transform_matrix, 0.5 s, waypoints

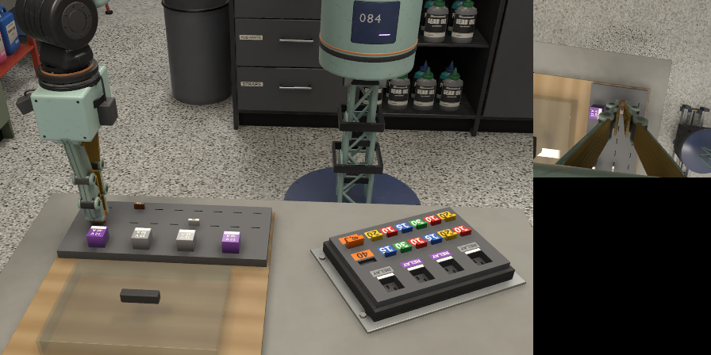R 921 -549 57, 0 0 -100, -100 1 0, 7. Base. Camera 1729 -198 659, -84 -5 -55, -6 100 0
matrix: -0.006 -1.000 -0.001 0.921 -1.000 0.006 -0.001 -0.549 0.001 0.001 -1.000 0.057; gripper: 0.007
base: 0.000 0.000 0.000

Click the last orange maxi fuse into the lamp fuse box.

matrix: -0.001 -1.000 0.001 0.926 -1.000 0.001 -0.002 -0.525 0.002 -0.001 -1.000 0.097; gripper: 0.000
